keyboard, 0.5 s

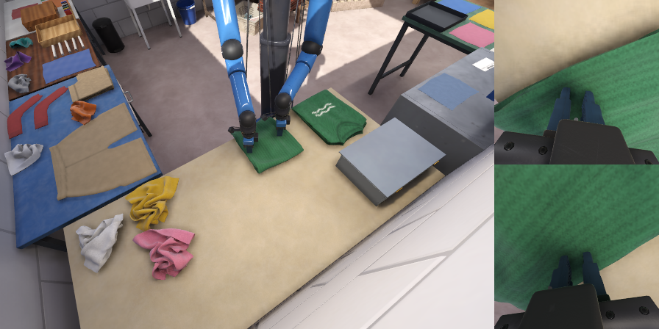R -41 959 683, 0 100 -1, -6 -1 -100, 20. L 124 960 788, 0 100 0, -6 0 -100, 20. Base. Camera 1792, -5 85 52, 100 6 0

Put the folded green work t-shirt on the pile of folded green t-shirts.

R> a26 r67 w20 k10 e3 j2 z26 L> a3 r67 s19 k10 e3 j2 z28
